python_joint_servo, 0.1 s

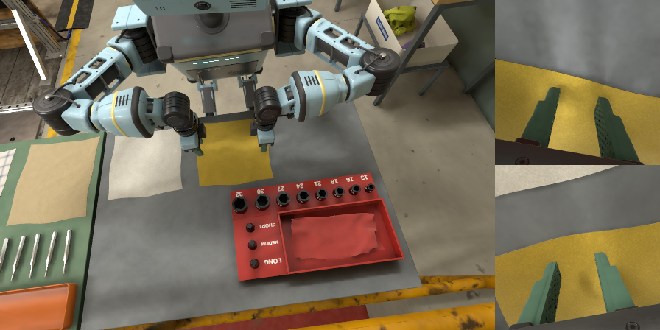R joints 134 37 -92 124 -81 86 -1, 410 -109 47, 0 6 -100, -100 3 1, 36. L joints 133 36 -94 124 -85 83 -4, 415 105 23, 1 -6 -100, 100 -3 1, 36. Torso joints 276. Base. Camera 833 40 775, -42 0 -91, 13 99 -6
right.servo_j([2.341, 0.643, -1.598, 2.170, -1.422, 1.493, -0.019])
right.gripper.move(0.036)
left.servo_j([2.314, 0.622, -1.648, 2.160, -1.489, 1.455, -0.065])
left.gripper.move(0.036)
torso.move(0.276)
base.move(0.000, 0.000, 0.000)

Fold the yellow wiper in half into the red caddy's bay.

right.servo_j([2.335, 0.643, -1.602, 2.171, -1.430, 1.489, -0.018])
left.servo_j([2.299, 0.622, -1.658, 2.159, -1.511, 1.446, -0.065])
